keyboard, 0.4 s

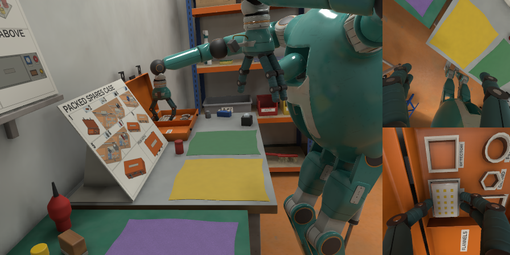R -163 366 1365, 0 100 -1, 99 0 -13, 52, tips 0 -34 145, 12 34 147, -12 35 147. L 155 150 731, 1 100 0, -45 0 89, 126, tips 0 75 145, 12 -74 147, -12 -74 147. Base. Camera 400, -3 30 95, 100 9 0

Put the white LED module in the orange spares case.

R> d1 r25 s1 e3 z16 thumb 0 -9 0 index 0 6 0 middle 0 6 0
